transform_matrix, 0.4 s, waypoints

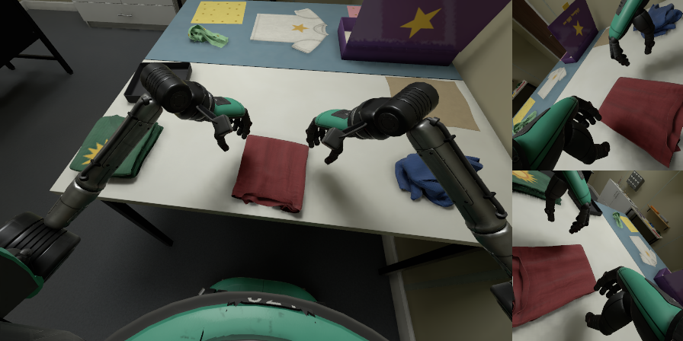R 452 -105 887, -2 -2 -100, 84 54 -3, 42, tips 15 19 124, 21 75 125, 4 76 125, -13 76 122, -28 77 109. L 462 104 891, -1 0 -100, -81 59 1, 41, tips 15 -19 124, 21 -75 126, 4 -75 125, -13 -76 122, -27 -77 109. Base. Head 6 51. Camera 121 8 1297, 53 7 -84, 11 -99 -1
right matrix: -0.545 0.838 -0.024 0.452 0.839 0.544 -0.022 -0.105 -0.005 -0.032 -0.999 0.887; gripper: 0.042; thumb: 0.015 0.019 0.124; index: 0.021 0.075 0.125; middle: 0.004 0.076 0.125; ring: -0.013 0.076 0.122; little: -0.028 0.077 0.109
left matrix: -0.593 -0.805 -0.012 0.462 -0.805 0.593 0.005 0.104 0.003 0.012 -1.000 0.891; gripper: 0.041; thumb: 0.015 -0.019 0.124; index: 0.021 -0.075 0.126; middle: 0.004 -0.075 0.125; ring: -0.013 -0.076 0.122; little: -0.027 -0.077 0.109
base: 0.000 0.000 0.000
head: 0.110 0.892

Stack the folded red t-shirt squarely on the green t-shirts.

right matrix: -0.493 0.868 -0.063 0.530 0.870 0.491 -0.041 -0.074 -0.005 -0.075 -0.997 0.837; thumb: 0.015 0.018 0.124; middle: 0.004 0.075 0.125; little: -0.028 0.078 0.109
left matrix: -0.644 -0.763 -0.051 0.545 -0.765 0.643 0.040 0.064 0.002 0.065 -0.998 0.842; thumb: 0.015 -0.018 0.124; little: -0.027 -0.078 0.109
